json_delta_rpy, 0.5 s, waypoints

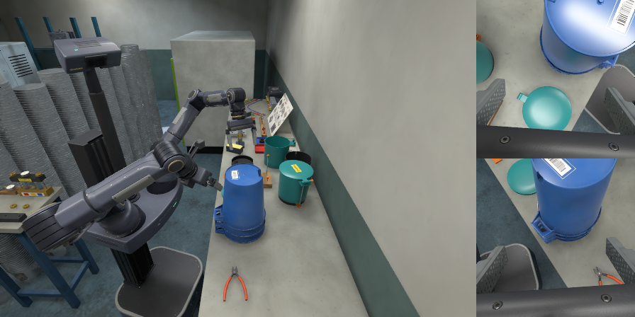R 442 -93 402, 14 59 -80, 97 -24 0, 110. L 488 231 388, 24 -28 -93, -77 -64 -1, 110. Base. Camera 740 -672 908, -25 81 -54, 96 29 0

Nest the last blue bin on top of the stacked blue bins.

{"done": true}
